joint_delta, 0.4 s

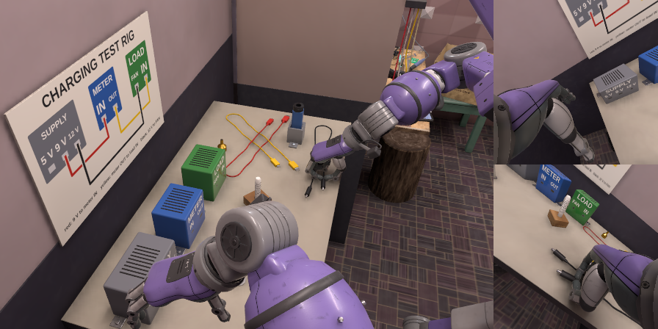R joints 60 78 -55 131 33 -57 61, 430 -266 0, 0 0 -100, 100 6 0, 0, tips 18 38 106, 19 54 107, 6 44 66, -10 40 59. L joints 94 58 -45 107 54 -90 46, 571 291 192, 1 -1 -100, -99 -17 0, 96, tips 15 12 123, 21 -106 124, 4 -106 125, -13 -107 122. Torso joints 370. Base. Camera 392 581 732, 22 -74 -64, -96 -28 0

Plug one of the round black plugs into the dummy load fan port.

R553537551499618422507500t501506497i501494497m500501497r500502497 L500500500499500500500500 B500500500
